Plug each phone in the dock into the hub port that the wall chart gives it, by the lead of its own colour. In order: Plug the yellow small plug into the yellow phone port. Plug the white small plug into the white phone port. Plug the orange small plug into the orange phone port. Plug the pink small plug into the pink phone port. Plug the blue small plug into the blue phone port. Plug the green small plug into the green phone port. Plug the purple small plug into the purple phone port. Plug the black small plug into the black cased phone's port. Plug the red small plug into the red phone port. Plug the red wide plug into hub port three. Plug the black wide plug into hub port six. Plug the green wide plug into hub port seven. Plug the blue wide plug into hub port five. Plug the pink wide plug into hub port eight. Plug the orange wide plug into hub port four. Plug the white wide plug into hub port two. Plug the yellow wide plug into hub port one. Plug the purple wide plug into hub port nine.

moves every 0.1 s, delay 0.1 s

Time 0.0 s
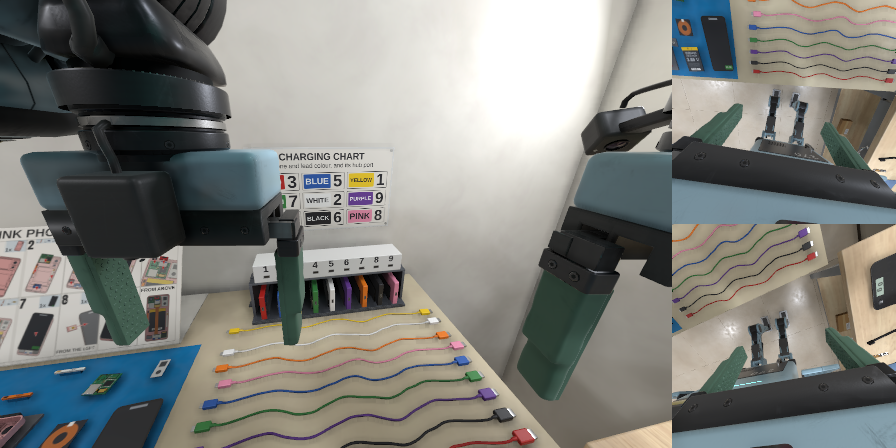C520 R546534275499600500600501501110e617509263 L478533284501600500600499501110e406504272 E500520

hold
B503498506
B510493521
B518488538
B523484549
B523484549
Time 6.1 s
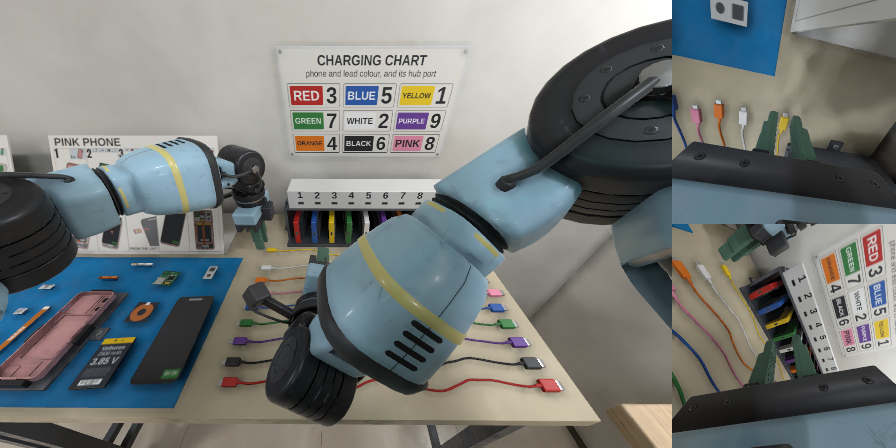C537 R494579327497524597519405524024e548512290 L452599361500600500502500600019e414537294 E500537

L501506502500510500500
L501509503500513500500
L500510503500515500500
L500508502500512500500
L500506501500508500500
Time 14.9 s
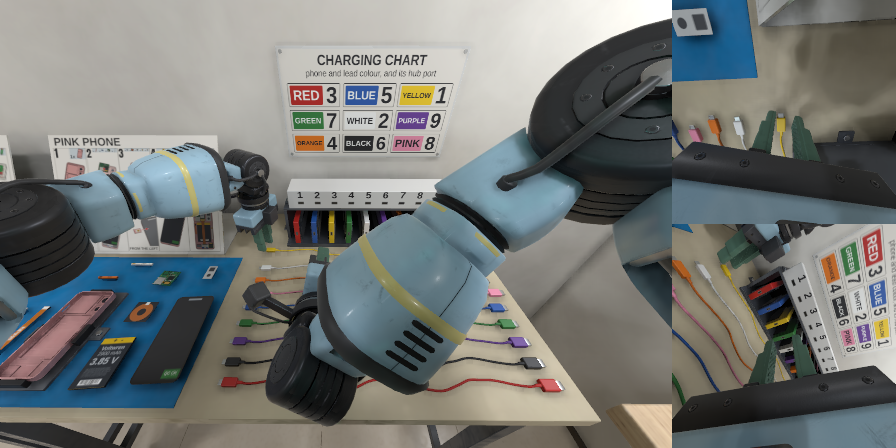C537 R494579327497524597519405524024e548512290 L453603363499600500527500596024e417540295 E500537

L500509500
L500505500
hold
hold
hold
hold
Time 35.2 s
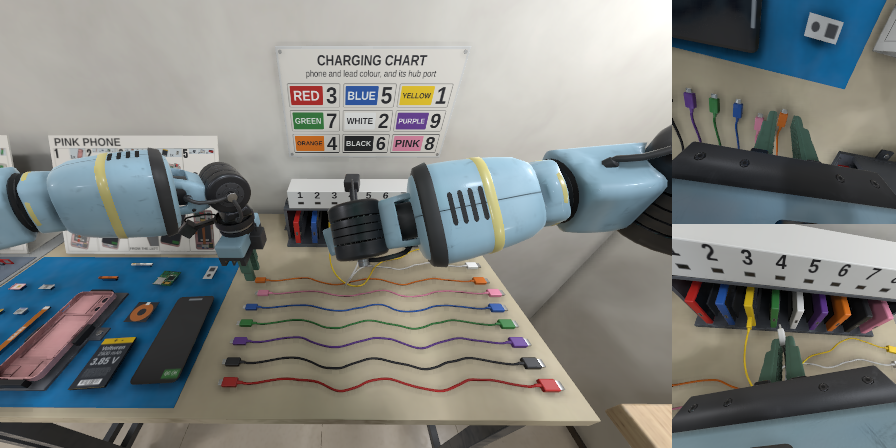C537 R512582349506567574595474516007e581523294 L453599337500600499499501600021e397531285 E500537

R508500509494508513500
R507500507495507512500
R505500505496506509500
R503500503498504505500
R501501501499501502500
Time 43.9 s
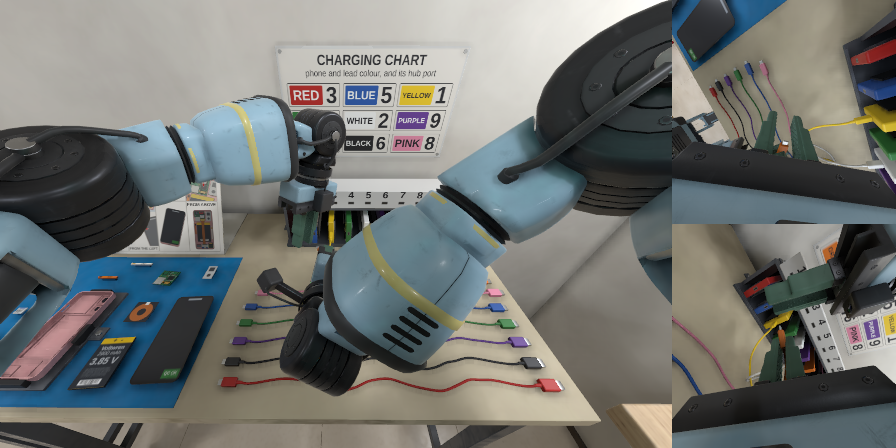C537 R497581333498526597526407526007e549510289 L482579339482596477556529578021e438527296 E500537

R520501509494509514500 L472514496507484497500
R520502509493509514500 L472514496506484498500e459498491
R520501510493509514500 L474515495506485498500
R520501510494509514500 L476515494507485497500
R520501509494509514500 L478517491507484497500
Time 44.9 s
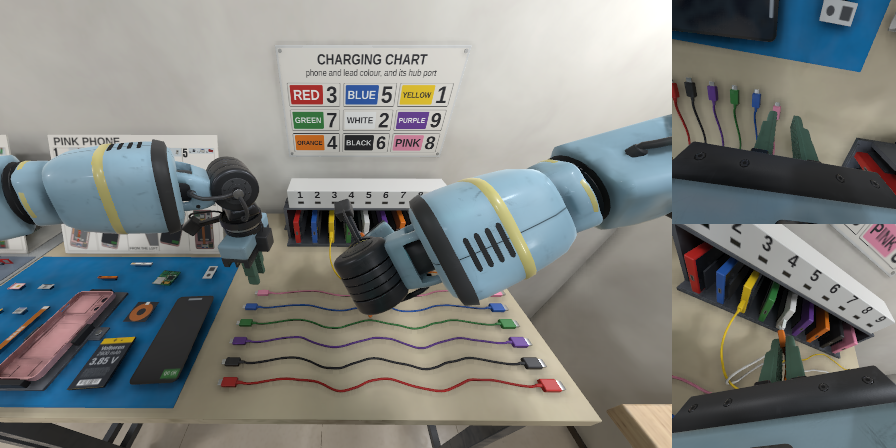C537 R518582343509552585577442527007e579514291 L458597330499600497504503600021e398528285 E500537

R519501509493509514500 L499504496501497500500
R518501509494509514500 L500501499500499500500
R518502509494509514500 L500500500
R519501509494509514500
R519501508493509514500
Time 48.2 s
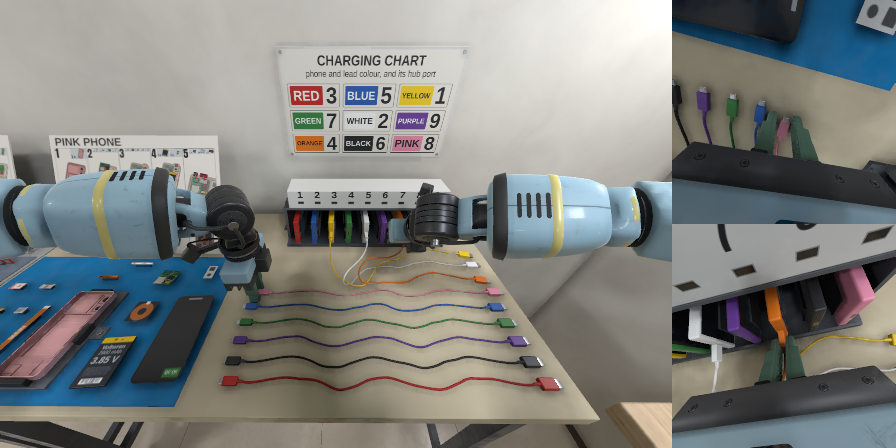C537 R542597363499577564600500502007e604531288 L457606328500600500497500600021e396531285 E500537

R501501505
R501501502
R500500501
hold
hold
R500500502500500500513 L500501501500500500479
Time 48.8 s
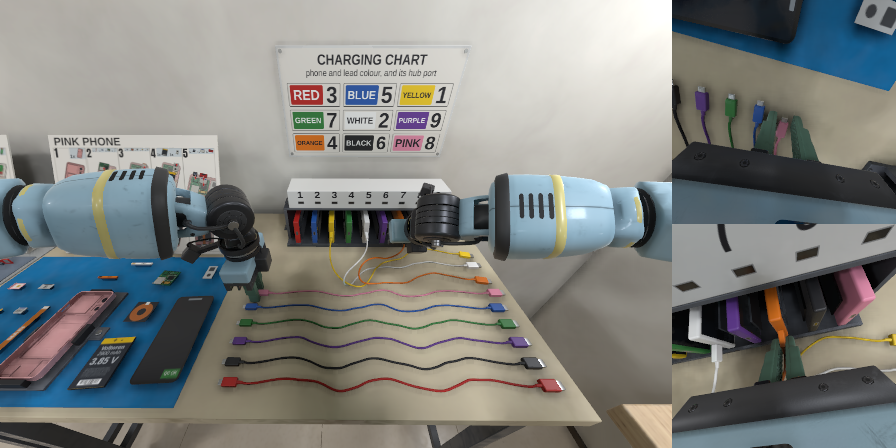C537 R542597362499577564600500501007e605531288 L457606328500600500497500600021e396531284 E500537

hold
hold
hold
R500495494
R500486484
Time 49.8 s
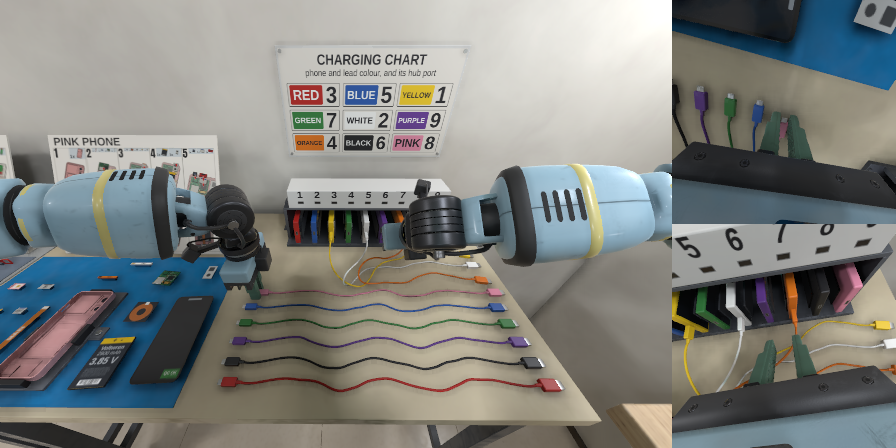C537 R535588349502573568599490507024e603523287 L457606328500600500497500600012e396531284 E500537

R458489471506491486500 L500478500499501500500
R459489471506491486500 L503464502498505501500
R460489471506491486500 L508458503495511502500
R464491474507491486500e451484503 L516462505493516503500
R471493479507491486500 L523472509493518503500
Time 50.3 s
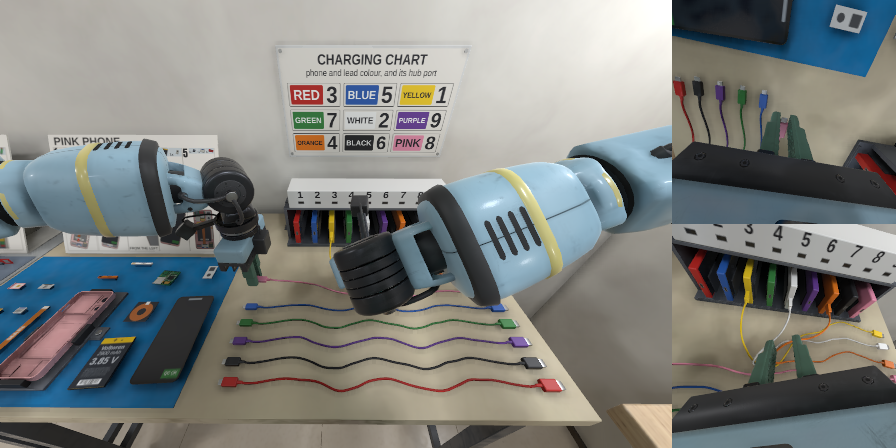C537 R511582331508562578589461522024e573514292 L459590329498600495509505599012e401525286 E500537

R477494485506491486500 L527481513493517503500
R482496489506491486500 L530487515492517503500
R487496493506491486500 L532490516493517502500
R490497495506491486500 L534492515493518502500
R491498496507491486500 L533494510493517503500
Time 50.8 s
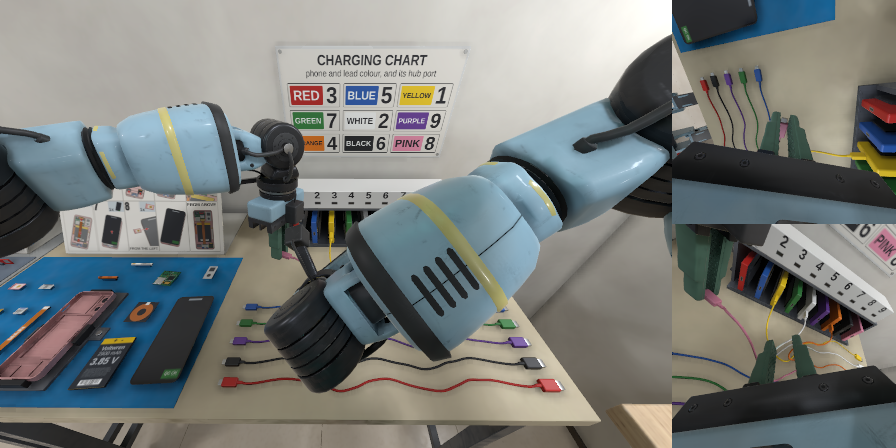C537 R501579324509549587571436529024e557509290 L475581336490598483540520589012e427525294 E500537

R493499497507491486500 L532495502494516503500
R494498498507491486500 L527497495495514502500
R495498500507491486500 L519498491496509501500
R494499501506491486500 L510499492498505500500
R494500502506491486500e488498496 L504500496499502500500
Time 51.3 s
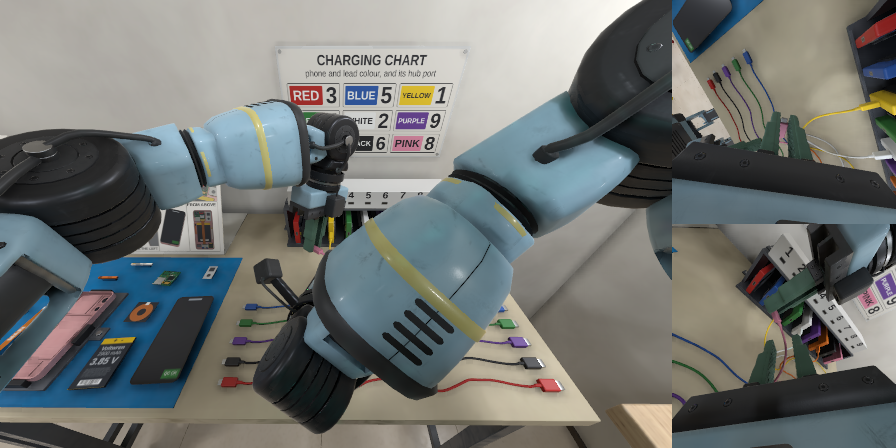C537 R498579323505536593548417529024e549506287 L489579336481595476559531575012e443527296 E500537

R495500503506491486500e494503500
R496501505506492487500e496506502
R497502509505494490500e497505502
R497503514503496494500e502506504 L499500500
R498504517501498497500e509511508
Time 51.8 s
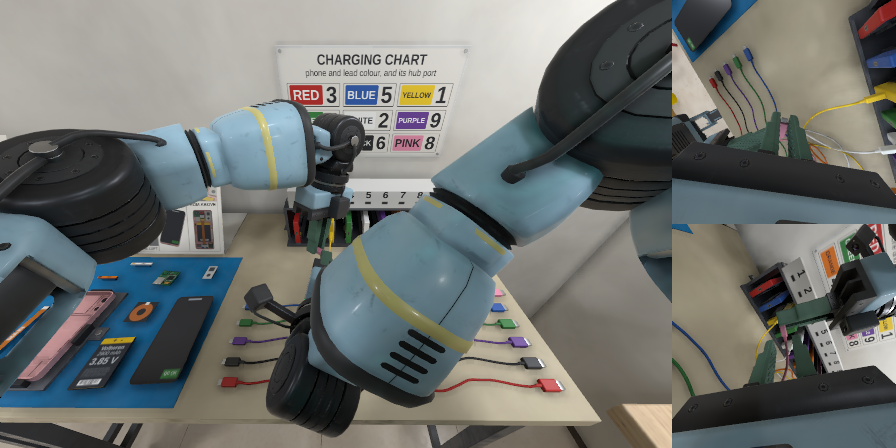C537 R495579325497525597522406525024e545507287 L490579335480595476560531574012e444527296 E500537

R500504516e512512509
R501503512
hold
hold
hold
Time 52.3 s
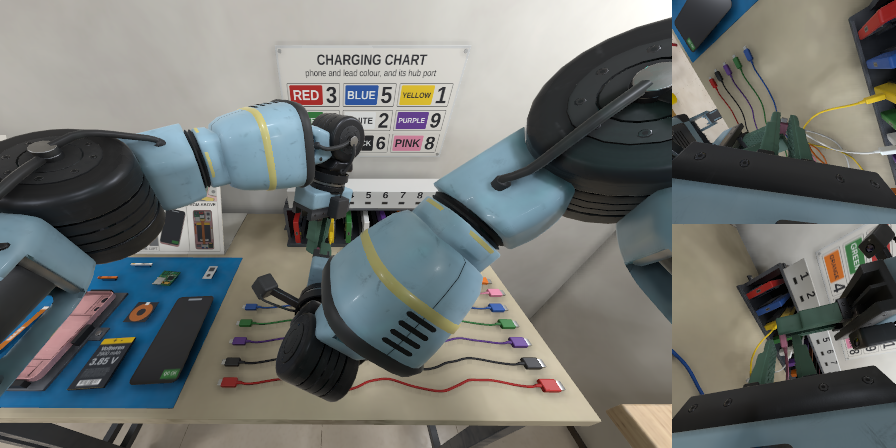C537 R494581332496524597519405524024e548512290 L490579335480595476560531574012e444527295 E500537

R500500500500500500476
hold
hold
hold
hold
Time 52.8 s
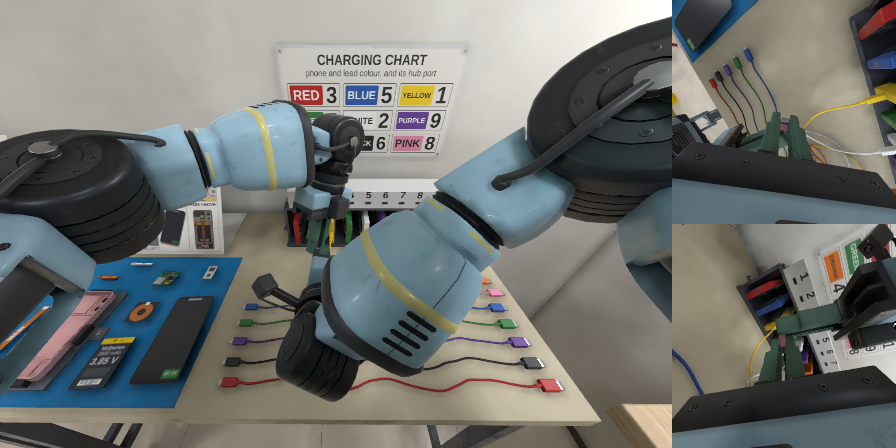C537 R494580332496524597519405524007e548512290 L490579335480595476560531574012e444527296 E500537

hold
L500499500500500500510
L500499500500500500509
hold
hold
L497499503
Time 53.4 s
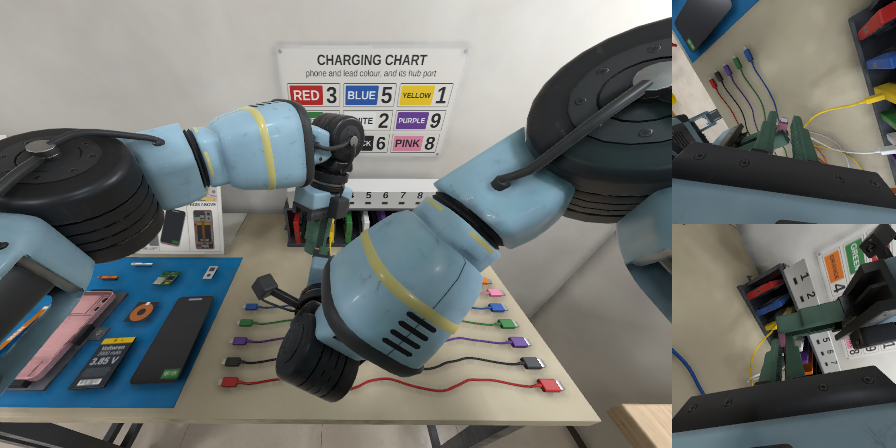C537 R494581332496524597519405524007e548512290 L490579335480595476560531574021e444527296 E500537

L491497509
L488496512
L490497510
L494498506
hold
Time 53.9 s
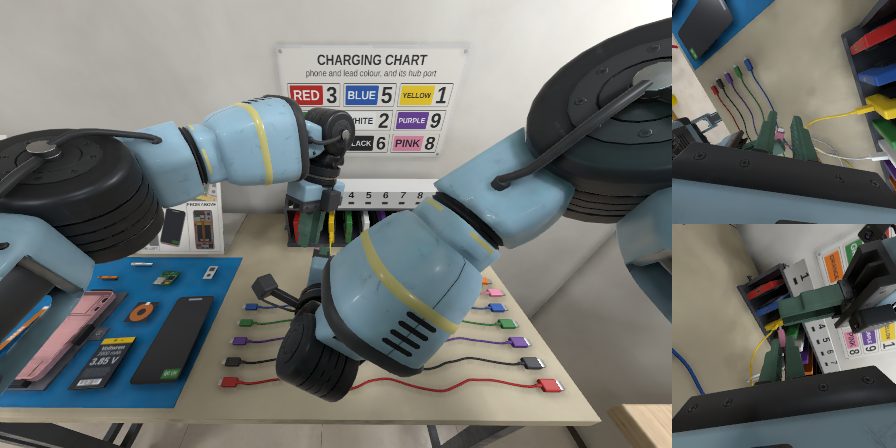C537 R494581332496524597519405524007e548512290 L486577339480595476560531574021e443527296 E500537

hold
L500500501
hold
L500500500
hold
hold
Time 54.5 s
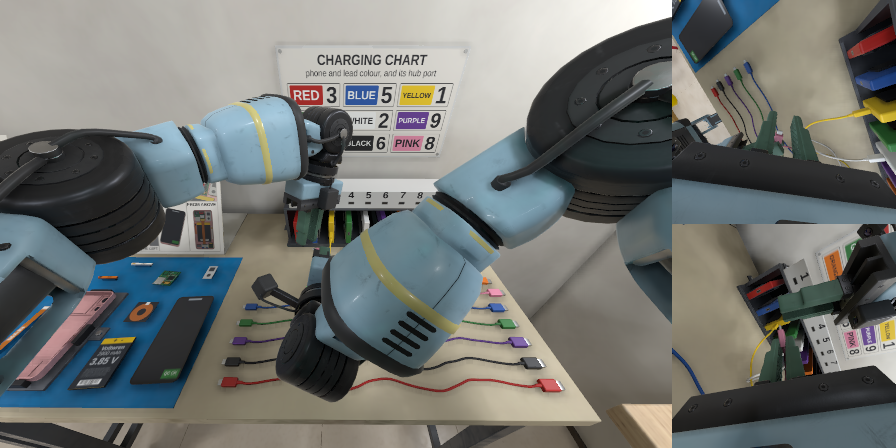C537 R494581332496524597519405524007e548512290 L485577339480595476560531574021e444527296 E500537

R508500503498503504500 L492504498502496499500e487495501
R517501506496505508500 L482508497504491499500
R524501508495507511500 L474511495505488498500
R527501509494508513500 L471513493506486497500
R529501509494509514500 L469514493507484497500
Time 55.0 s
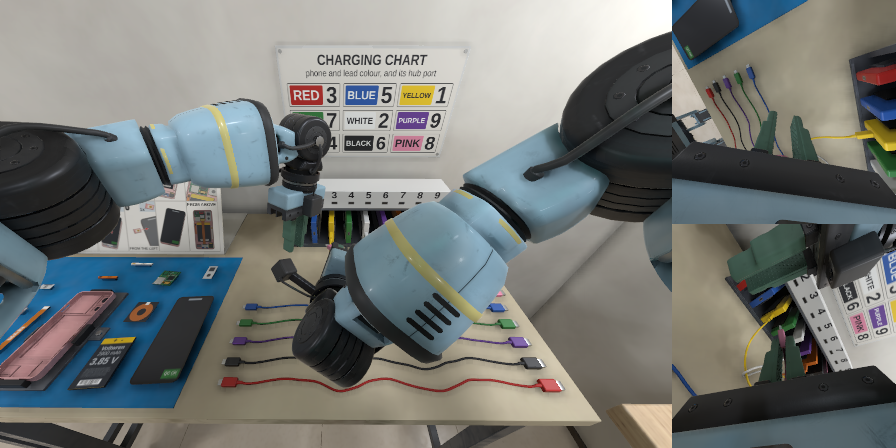C537 R502581335501530596533410528007e556512291 L477581338485597480550525583021e432526295 E500537

R530501509494509514500 L468514493507484498500
R530501509493509514500 L469514491506484498500
R530502509493509514500 L472515489506484497500
R529501509494509514500 L474517485507484497500
R529501509494509514500 L478518481507485498500e463501482
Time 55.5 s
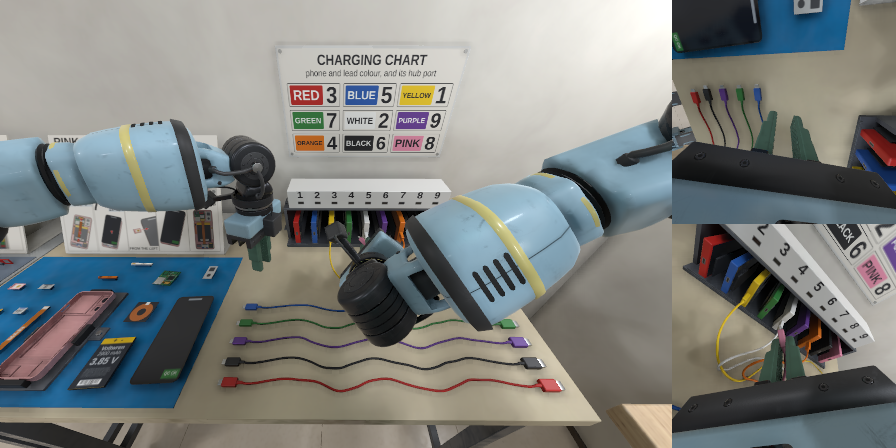C537 R519581340507543590561427530007e575513292 L460589333495599490523511597021e407526289 E500537

R529501509493509514500 L484519475506486498500e469502483
R529501509493509514500 L490519472505487498500e473503484
R529501509494509514500 L494515478504490498500e481503488
R529501509494509514500 L497509486502494499500e490501493
R529503509493509514500 L498505493500497500500
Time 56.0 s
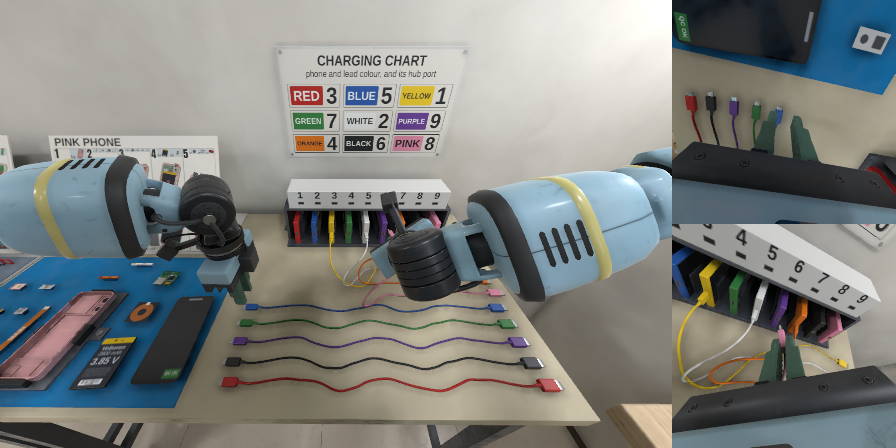C537 R534582345509556582583450525007e595516288 L453599321500600500500500600021e391528280 E500537

R528502509493509514500 L500501498500499500500
R528501508494509514500
R528501508494509514500
R528501509493509514500
R528501509493509514500
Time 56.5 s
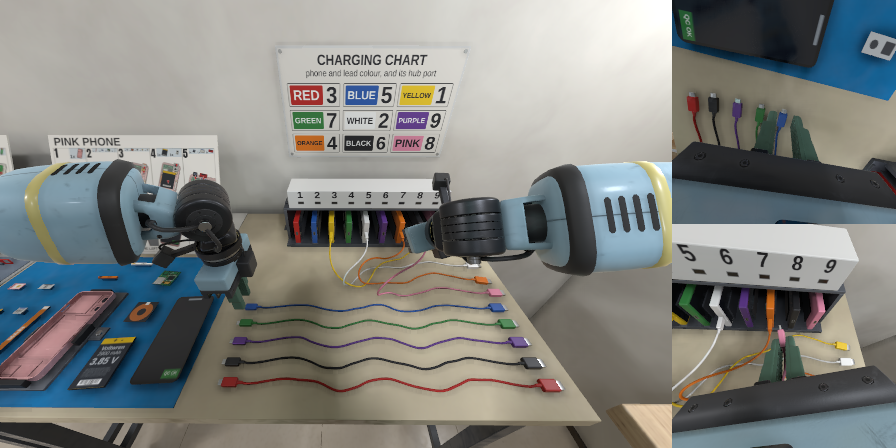C537 R551582350505570572597480513007e614521278 L453599319500600500498500600021e389528279 E500537

R526501508494508513500
R523500507495508511500
R516500505496506508500
R510500503497503505500e505500495
R505501501e502498497
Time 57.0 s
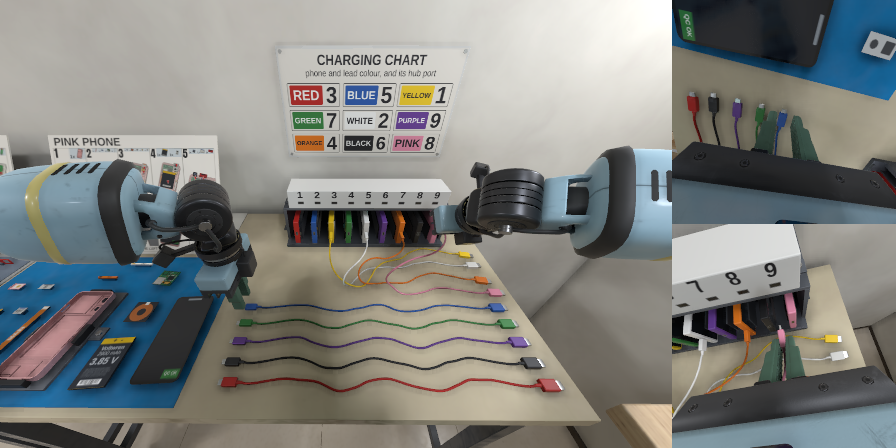C537 R561583354500576565600498502007e621524273 L453599319500600500498500600021e389528279 E500537

R503500501500501501500
R501500500
hold
hold
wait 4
R503511502 L499508500
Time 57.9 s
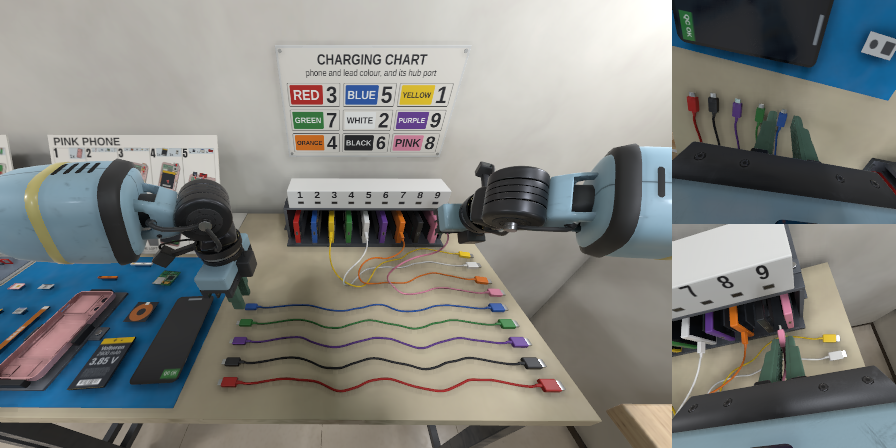C537 R562582354499576565600500501007e622524272 L453599319500600500498500600021e389528279 E500537

R506521504 L499515500
R507526506 L499516500
R506526507 L500512500
R504521507 L500507499
R502514508
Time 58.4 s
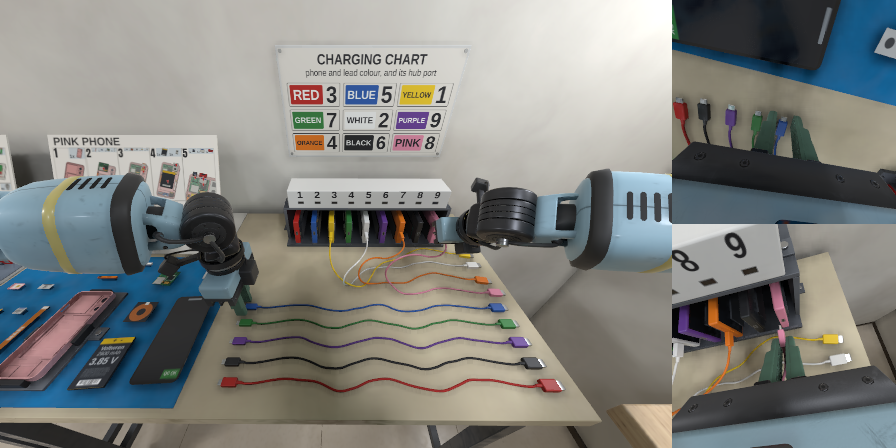C537 R565594357499576564600500501007e622530274 L453606319500600500498500600021e389531280 E500537

R501507509
R501503509 L500501500500500500497
R500501509 L500501500500500500497
R500501508
R500501510
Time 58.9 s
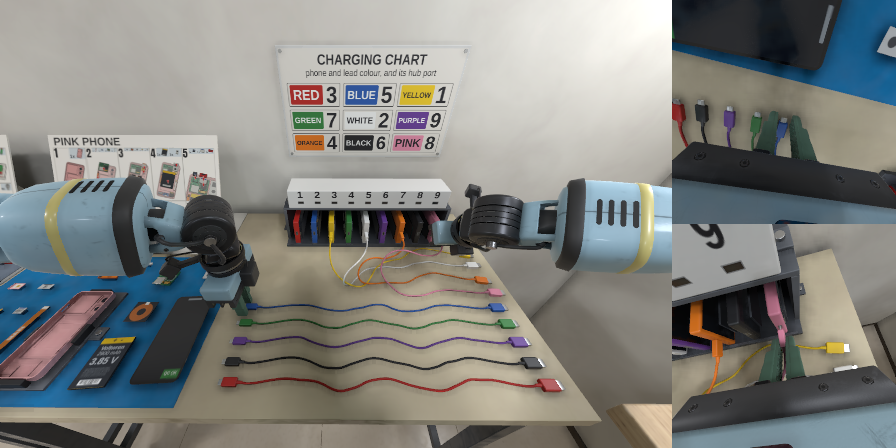C537 R565597361499577564600500501007e620532277 L453606319500600500498500600018e389531280 E500537

R500502513
hold
hold
R500501505e499496500
R500500502e500496499
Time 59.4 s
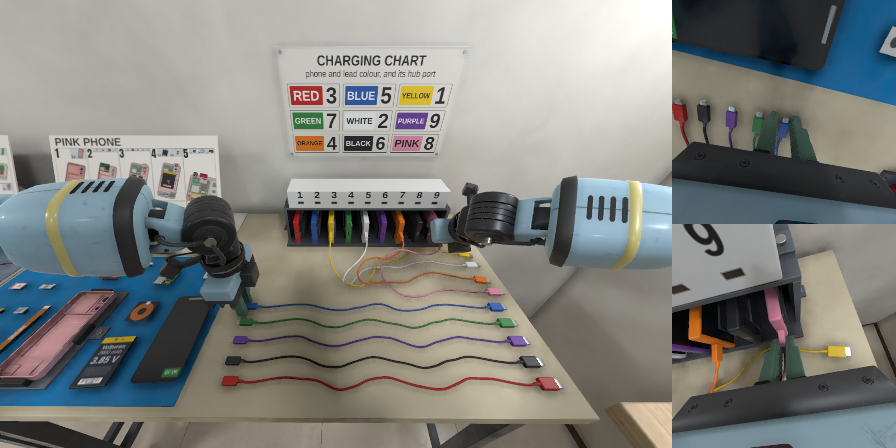C537 R565597363500577564600500501007e619532278 L453606319500600500498500600018e389531281 E500537

hold
R500500502
hold
hold
R500500502500500500513 L499501501500500500482
hold
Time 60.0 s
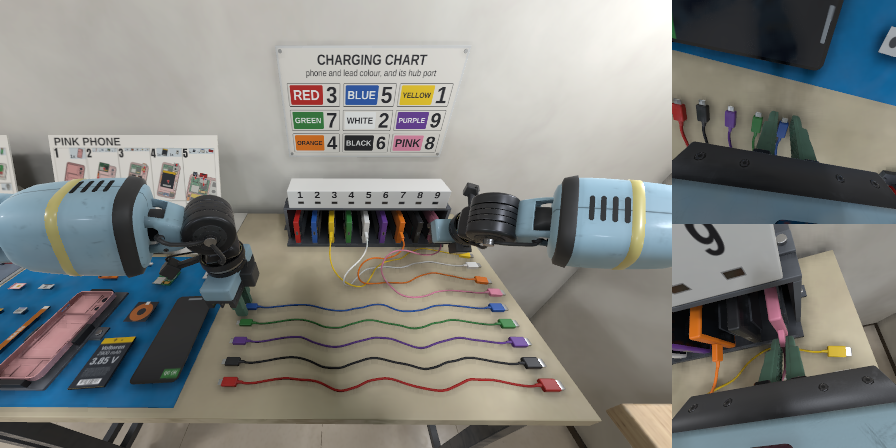C537 R565597362499577564600500501007e619531277 L453606319500600500498500600016e389531280 E500537

hold
hold
R500494494
R500485484
R491480476502498498504
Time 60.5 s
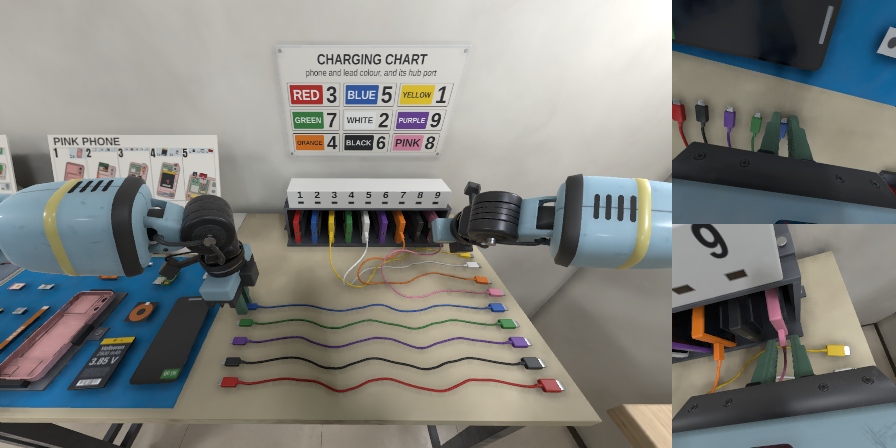C537 R565594359499577564600500501020e621529275 L453606319500600500498500600012e389531280 E500537

R476481472504495493500
R464484473505493489500
R457488476506492487500
R454491478506492486500e466484522
R453492478506491486500e460483523
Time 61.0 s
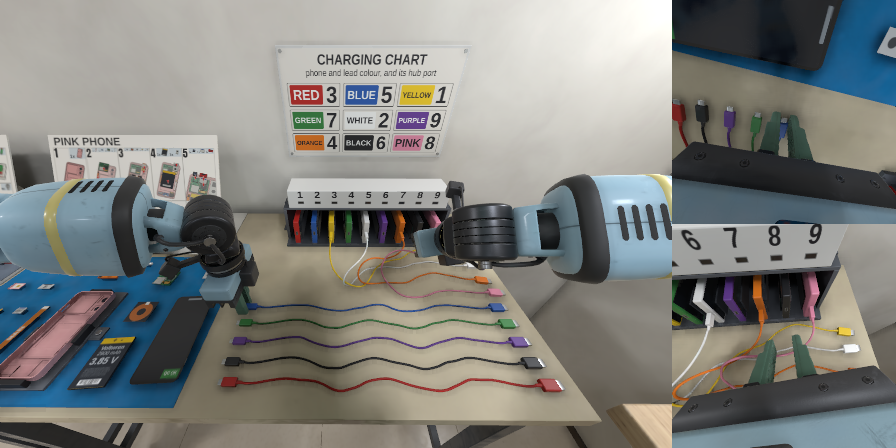C537 R549587346504570571598482512024e616524278 L453606319500600500498500600012e389531280 E500537

R453492478506491487500e455485522
R453492478506491487500e452486520
R453492478506491486500e447485517 L501493501
R453492478506491486500e444487514 L501478502499501500500
R454492478506491486500 L505465509498505501500
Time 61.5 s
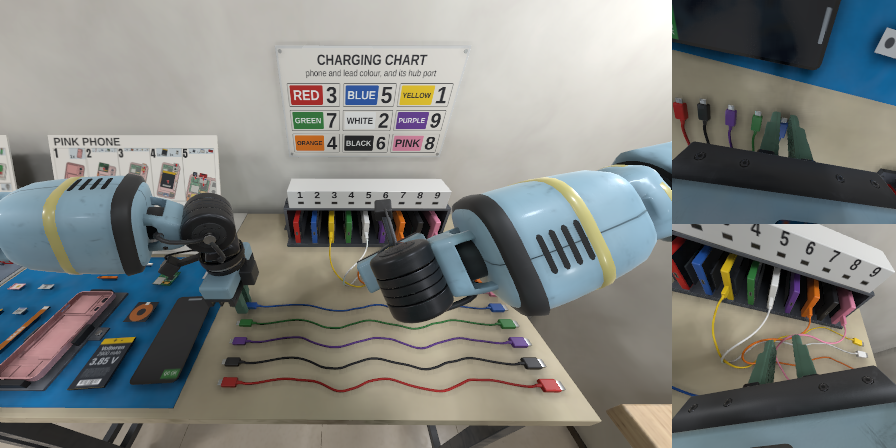C537 R524582333509559580586455524024e591515289 L453604319500600500499500600012e389531280 E500537

R457492479507491486500 L513459519496510502500
R463494483507491486500 L521463524494514502500
R471495488506491486500 L527471525493517502500
R478496491506491486500 L531481522492518503500
R483497494507491486500 L534487519493517503500
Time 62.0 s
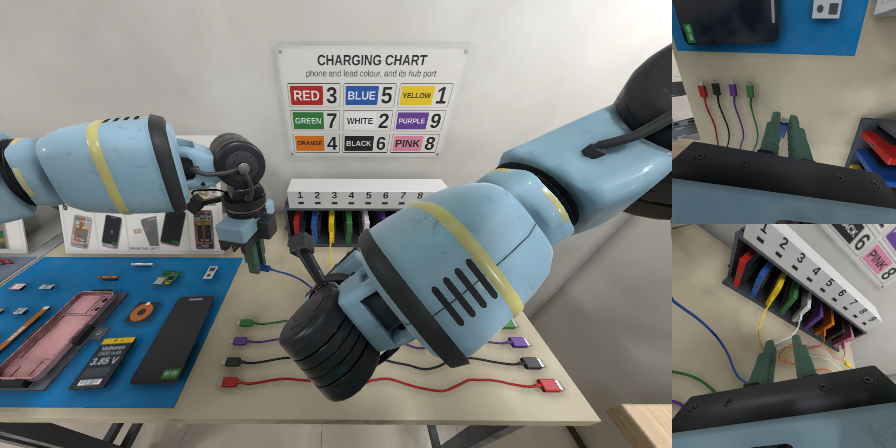C537 R504579324508546588566431530024e563511291 L463585330495599490522511597012e402524286 E500537

R487498497507491486500 L535490518493517503500
R489499498506491486500 L536491517493518503500e559500513
R492499499506491486500 L536493511493517503500e558502509
R493499501507491486500 L534494503494516502500
R493500503507491486500 L528497495495514502500
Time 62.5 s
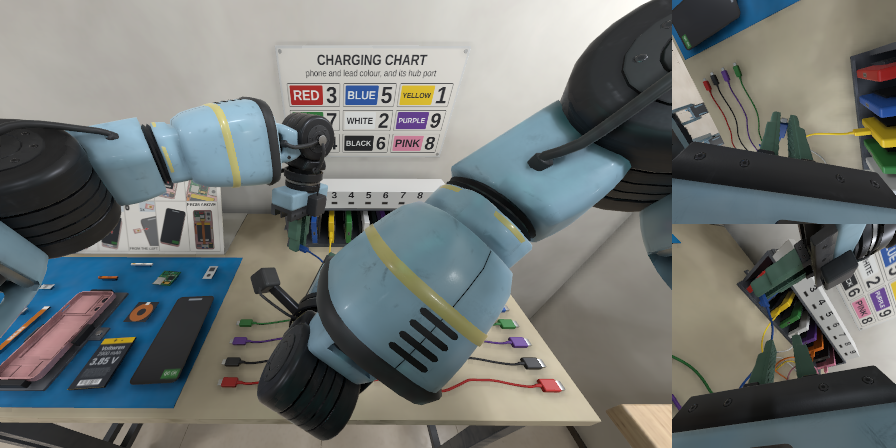C537 R497578323502531595537411528024e548507287 L484579338484596478553527580012e438526295 E500537

R493502506506491487500e490500497 L519499491496510501500
R495502510504493490500e500507503 L511500492498505501500
R497504515502496494500e506511507
R499505518 L501499499500500500500
R499504516 L499500500
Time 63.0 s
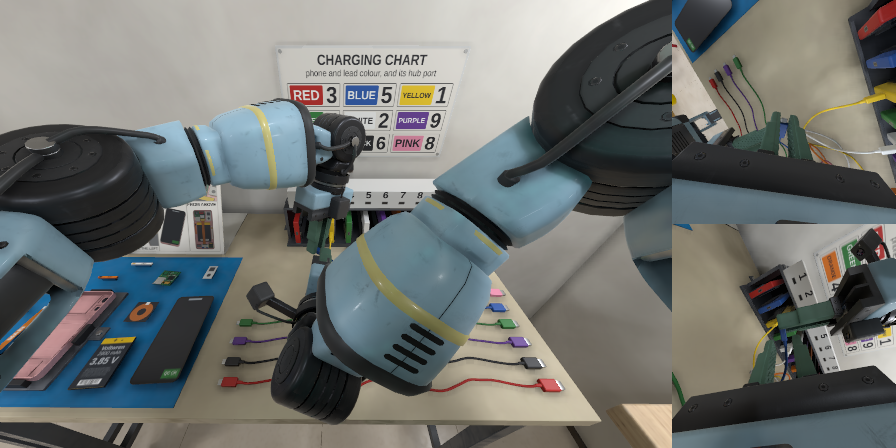C537 R495580329496524597520405524024e547510289 L490579334480595476560531574012e444526295 E500537

R500502511501500500500
hold
hold
R499500500
R499500500500500500476
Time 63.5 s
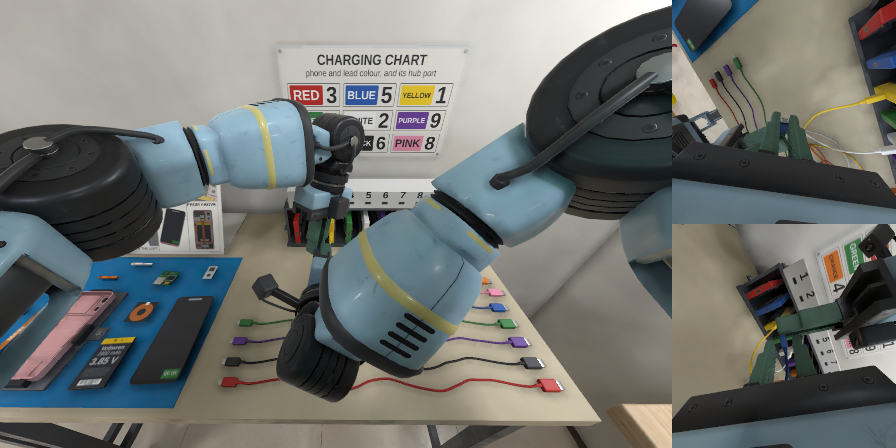C537 R494580332496523597520405524024e547510289 L490579335480595476560531574012e444526295 E500537

R500500500
hold
hold
L500499500500500500510
L500500500499500500509
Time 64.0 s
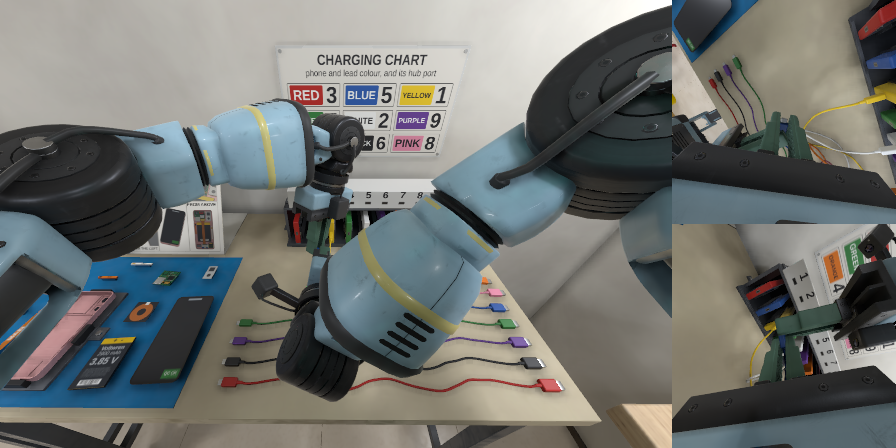C537 R494580332496523597520405524007e547510289 L490579335480595477560531574012e443526295 E500537

L500500500
L500500500500500500500
L497499503
L491497509
L489496512
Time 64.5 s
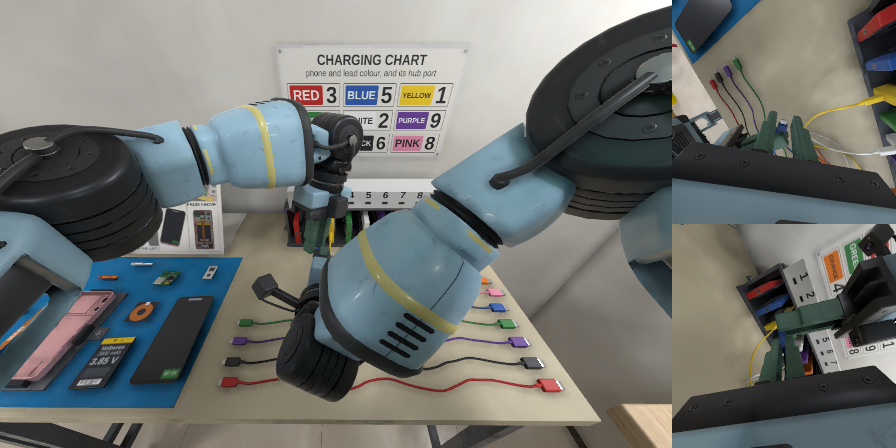C537 R495580332496523597519405524007e547510289 L489578336480595476560531574021e444526295 E500537

L490496510
L494498506
L497499503
hold
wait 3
R501500503498502504500 L488503497502496499500
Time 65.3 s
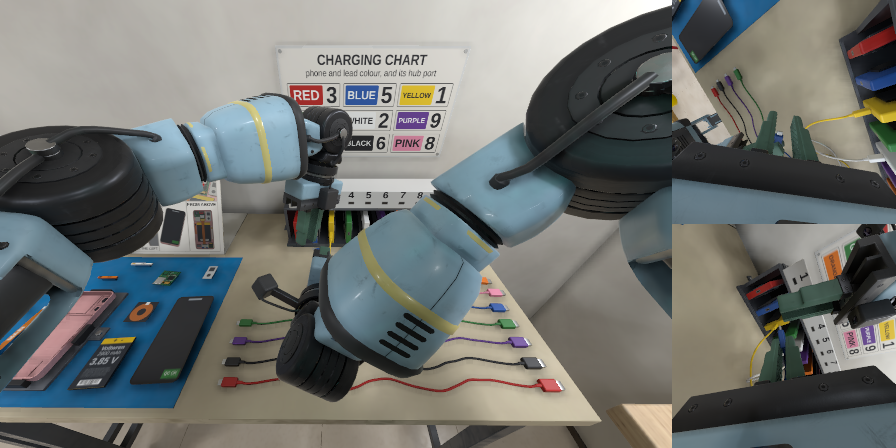C537 R495580332496523597519405524007e547510289 L485577339480595476560531574021e444527295 E500537

R502500507496505508500 L474507495504491499500
R502500511494507511500 L462510493505487498500
R503500512494509513500 L456512491506485497500
R504499513494509514500 L453512490507484497500e439496486
R504499513493509514500 L453512490507484498500e443496481
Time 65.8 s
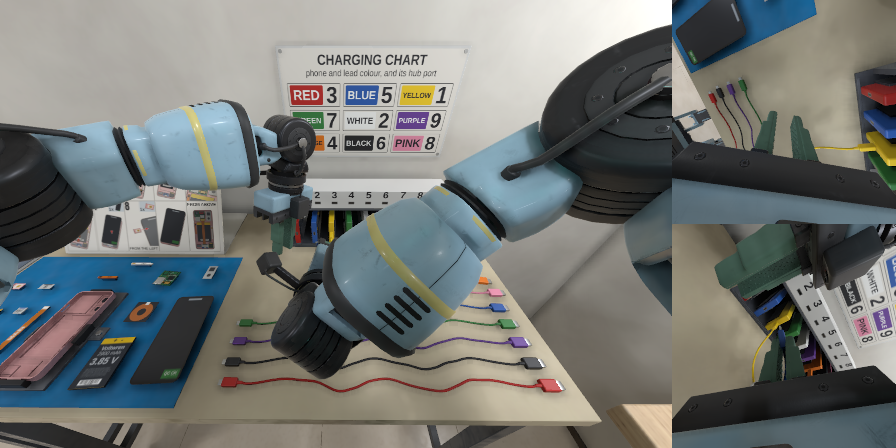C537 R496580336502531595537411528007e552512291 L470581336487597481547523585021e422525293 E500537

R504500512493509514500 L455511488507484498500e447500479
R503500512494509514500 L458510485506484497500e449501475
R502500512494509514500 L464509478506484497500
R501500511493509514500 L472507470507484498500
R499501510493508514500 L482503463506485498500
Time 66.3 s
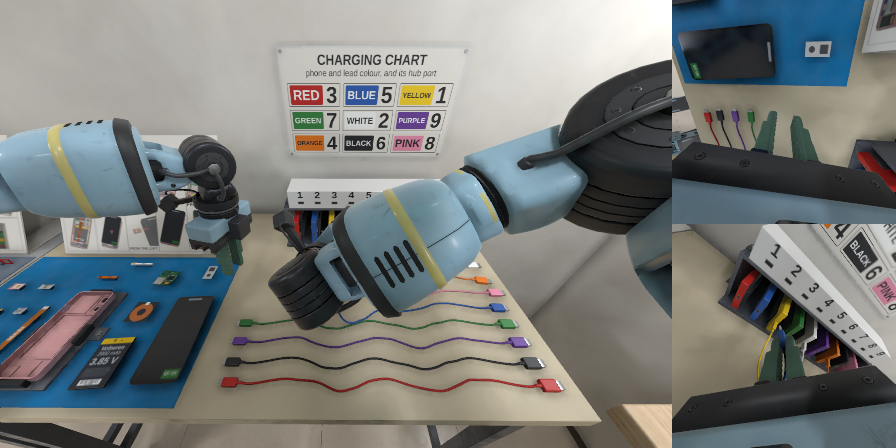C537 R497580343508544589563429529007e559516293 L446588328496600491519509598021e392525280 E500537

R498500510494509514500 L489500461505487498500
R496501509494509514500 L494499470504491499500
R494502508494509514500 L497500480502494499500
R493502508493509514500 L499500491
R491502507493509514500
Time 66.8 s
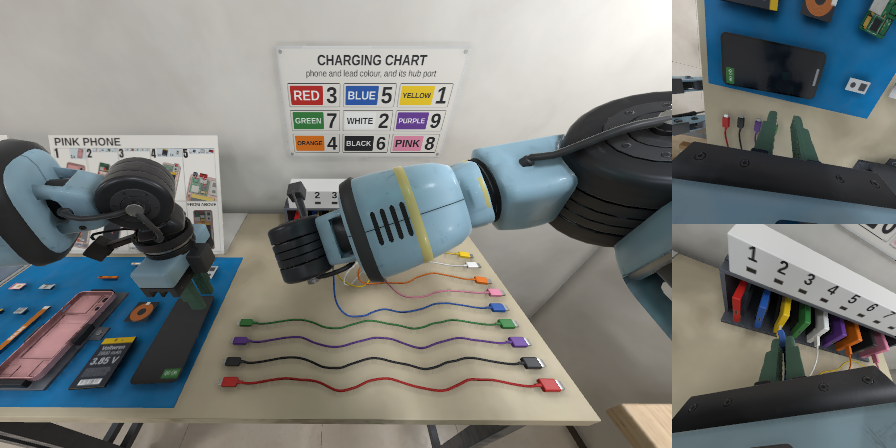C537 R494581349509559580586455523007e561522296 L440588311500600500497500600021e377526267 E500537

R489503506494509514500 L500500500
R487503505494508514500
R485503504494508514500
R485502504494509514500
R485503504494509514500
